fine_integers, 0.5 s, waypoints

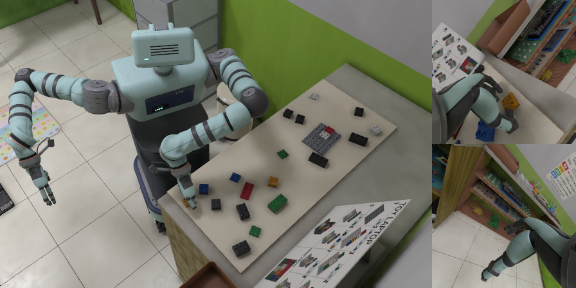R 264 -499 823, 0 0 -100, 100 0 0, 81, tips 13 -10 103, 18 89 104, 3 90 105. L 505 -77 840, -1 0 -100, -99 -14 1, 25, tips 13 -13 91, 13 -66 91, 5 -36 62. Base. Camera 1049 -216 1892, -55 24 -80, 41 91 0
26366,-49878,82269,-22176,-22178,-23,8060,1260,-1034,10330,1784,8898,10428,339,8962,10528,50549,-7734,84027,23711,-20517,-61,2541,1294,-1293,9075,1322,-6560,9115,537,-3628,6220,0,0,0

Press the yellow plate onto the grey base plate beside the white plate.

26339,-49785,82329,-22198,-22214,10,8060,1259,-1032,10331,1785,8896,10429,338,8961,10529,50528,-7822,82613,23699,-20525,-66,2563,1291,-1318,9077,1318,-6540,9112,538,-3629,6231,10,-28,-5
